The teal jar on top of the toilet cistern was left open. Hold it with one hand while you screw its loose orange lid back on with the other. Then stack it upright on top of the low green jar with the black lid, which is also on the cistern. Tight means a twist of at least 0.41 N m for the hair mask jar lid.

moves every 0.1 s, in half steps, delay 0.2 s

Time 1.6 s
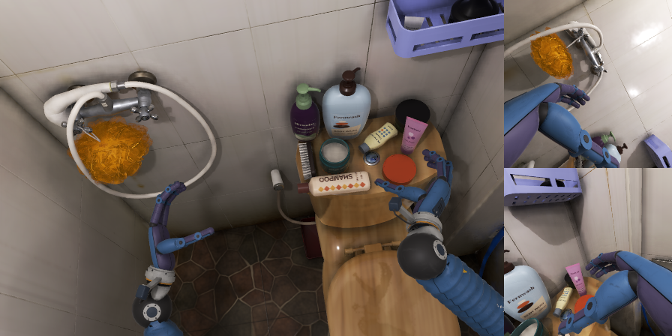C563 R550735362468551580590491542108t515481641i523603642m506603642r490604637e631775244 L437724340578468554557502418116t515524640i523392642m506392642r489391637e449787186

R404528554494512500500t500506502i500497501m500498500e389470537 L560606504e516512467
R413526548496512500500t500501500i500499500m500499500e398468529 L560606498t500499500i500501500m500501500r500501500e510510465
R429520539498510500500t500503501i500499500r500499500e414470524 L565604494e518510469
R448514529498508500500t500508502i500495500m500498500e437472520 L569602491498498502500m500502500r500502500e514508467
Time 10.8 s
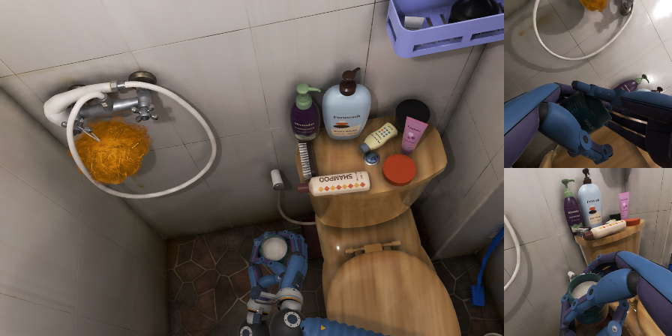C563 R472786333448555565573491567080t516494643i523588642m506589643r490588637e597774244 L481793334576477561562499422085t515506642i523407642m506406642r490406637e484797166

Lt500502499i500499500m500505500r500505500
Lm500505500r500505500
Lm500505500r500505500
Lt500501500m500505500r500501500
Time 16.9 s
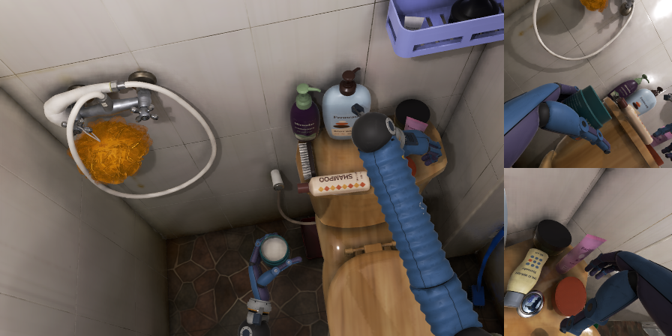C563 R557759378500600500598500521099t515484641i523598642m506599643r489599638e573749264 L481793334576477561562499422071t513501645i523412642m506418642r489416638e484797166

R504548500e538510507
R504532498e526506504
R502514496e512502503
R502502498
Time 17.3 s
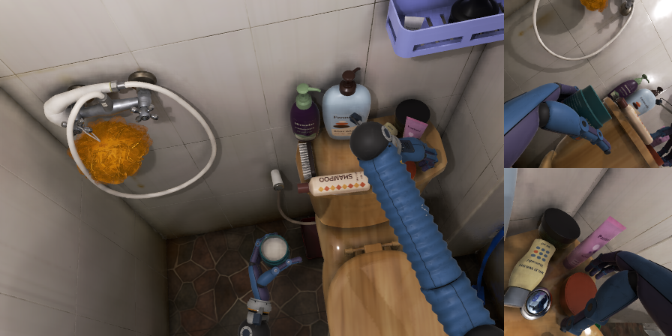C563 R558769379501600500598499522098t515485641i523598642m506598643r489599638e581752265 L481793334576477561562499422072t514502644i523412642m506418642r489415637e484797166

Lt503474503
Rt500501500r500499500
Rt500503503i500496500m500496500r500496500
Rt500505501m500495500r500495500
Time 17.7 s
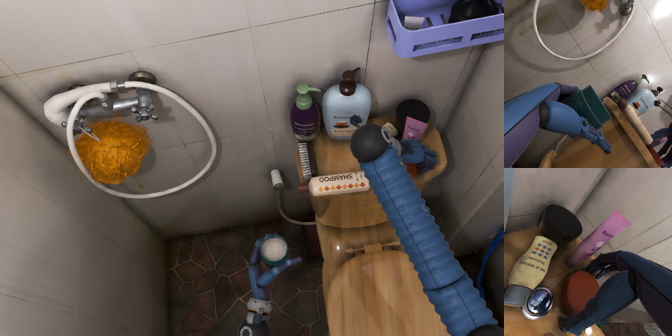C563 R558770379501600500598499522098t515485641i523598642m506598643r489599638e583753265 L481793334576477561562499422071t514501645i523412642m506418642r489416637e484797166

Rt500503501i500496500r500495500
Rt500506498i500496500m500495500r500495500
Ri500496500m500495500r500495500
Ri500496500m500495500r500495500
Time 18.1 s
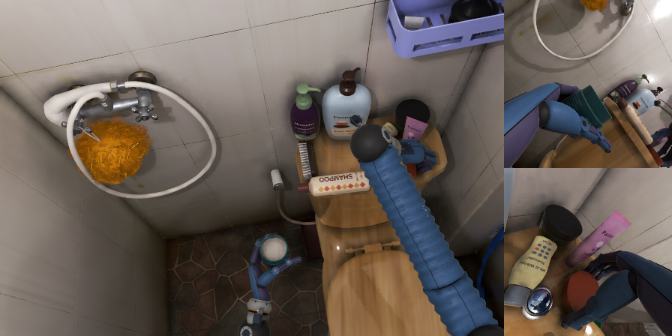C563 R558770379500600500598500522089t515489643i523594642m506593643r489594638e583753265 L481793334576477561562499422071t515501645i523412642m506418642r489416637e484797166

Ri500495500m500495500r500495500
Rm500495500r500495500
Rt500501502i500495500m500499500r500495500
Rt500504504i500499500m500499499r500497500
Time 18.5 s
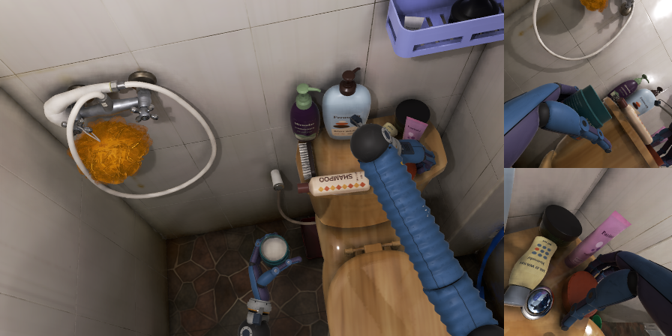C563 R558770379500600500598500522087t514487641i523589642m506590643r489587638e583753265 L481793334576477561562499422071t515501645i523412642m506418642r489416637e484797166

Rt500509502i500497500m500497499
Rt500510500i500497500m500497499
hold
hold
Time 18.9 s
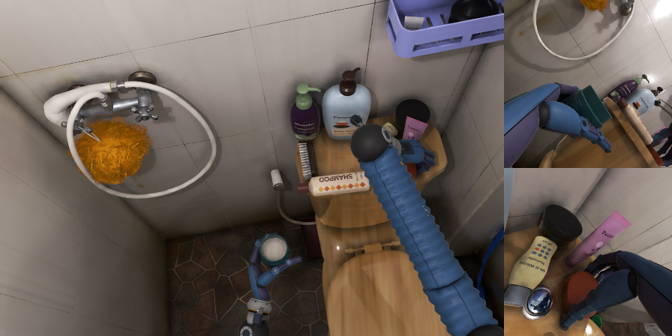C563 R558770379500600500598500522086t515487642i523587642m506589642r489584638e583753265 L481793334576477561562499422071t515501645i523412642m506418642r489416637e484797166

R502488498t500510503
R502474498 Lt500475502
R500450498e468484500
R497430492500498500500e440482492
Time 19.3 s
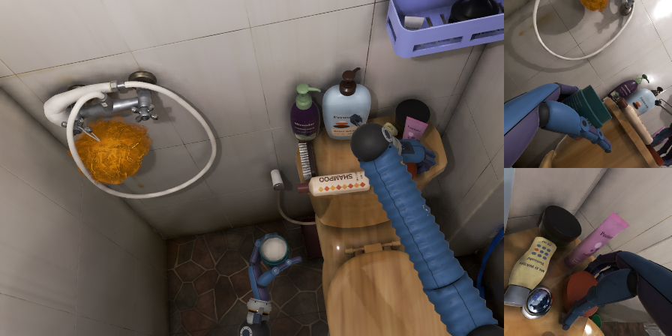C563 R558769379500600500598500522086t515488641i523588643m506590642r489585638e583752265 L481793334576477561562499422071t515501645i523412642m506418642r489416637e484797166

R482424465500490500500e430498469
R466434436500480500500e435520452
R447450426500464498500e471534450
R432468431500448498500e516540467
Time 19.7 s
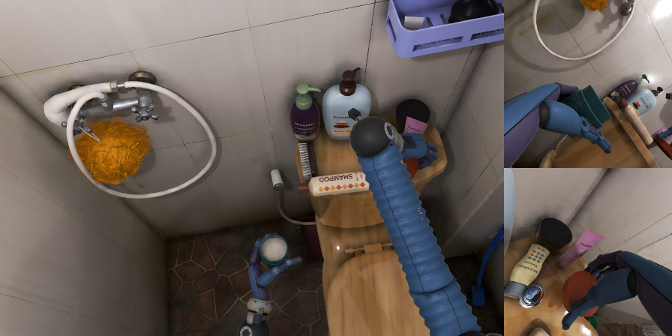C563 R555755374500600500596500527086t515489641i523588643m506590642r489585638e573751262 L481793334576477561562499422071t514501645i523412642m506418642r489416637e484797166

R425480447500438500500e553534491
R424488463500432500500e573522515
R427492477498430500500e584506532
R429492483498430502500e587492542
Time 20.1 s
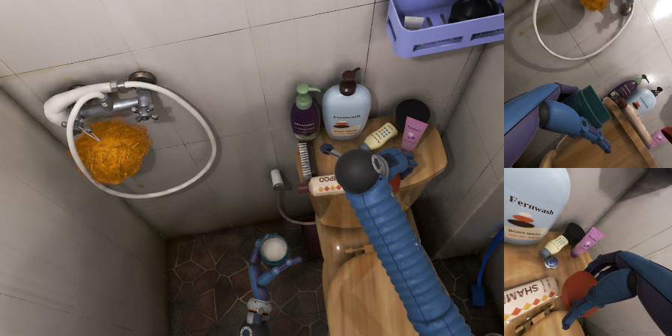C563 R540749361501600501579499562086t515489641i523588643m506590642r489585638e574759255 L481793334576477560562499422071t514501645i523412642m506418642r489416637e484797166

R431494485498430502500e589482548
R433494486498428502500e583474548
R435494486498428504500e556478532
R435492486498430504500e542478527
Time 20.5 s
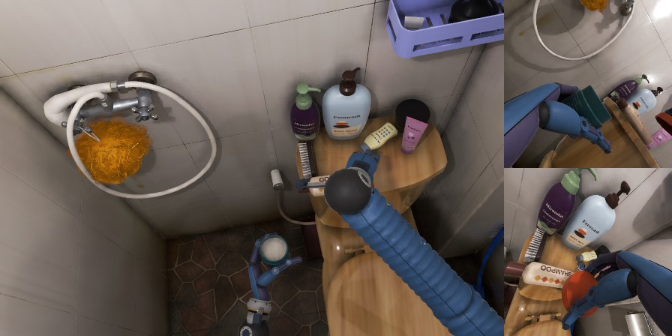C563 R524749358502600501537499593086t515489641i523588643m506590642r489585638e593758263 L481793334576477561562499422071t514501645i523412642m506418642r489416637e484798166

R435496484500430504500e555462540
R437500484500430504500e555458544
R443502484498430504500e534472526
R447508480498430504500e513488511
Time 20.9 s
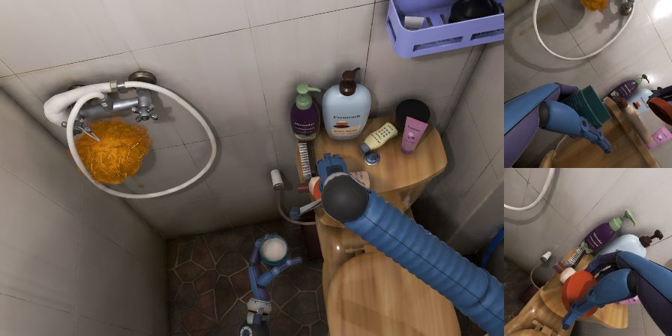C563 R509748355502600501486499599086t515489641i523588643m506590642r489585638e605751271 L481793334576477561562499422071t514501645i523412642m506418642r489416637e484797166

R453508481500430504500t499508502
R459512479500430504500
R465516480498430504500
R471516480498430504500
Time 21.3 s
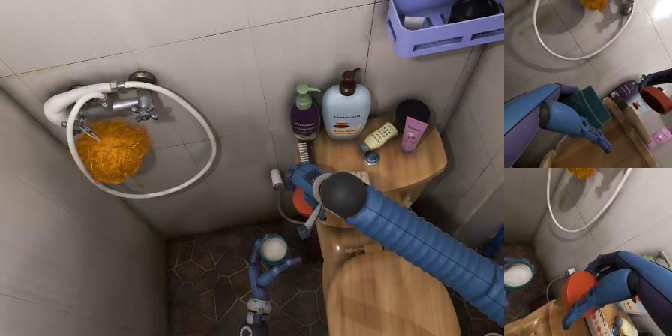C563 R498751351501600501438500578086t514488641i523588643m506590642r489585638e609746275 L481793334576477561562499422071t514501645i523412642m506418642r489416637e484797166

R477516480500430504500
R481518481500430502500 Lt502475502i498521498r501506500
R483518481498430502500
R481518481498430502500
